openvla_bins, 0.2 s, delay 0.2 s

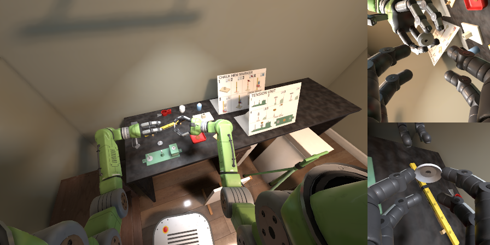R -37 20 745, -90 -2 44, 7 -99 11, 30, tips 18 -23 147, 18 23 146, -18 18 145, -18 -18 145. L -136 26 709, 93 -16 33, -29 20 93, 44, tips 18 30 147, 18 -30 147, -18 -30 147, -18 30 146. Base. Head -8 50. Camera 780, 0 -64 -77

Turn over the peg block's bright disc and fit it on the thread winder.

127 129 127 127 127 128 30 128 128 128 128 128 128 128 128 128 128 128 128 129 127 128 128 129 127 89 128 128 128 128 128 128 128 128 128 128 128 128 128 128 128 128 128
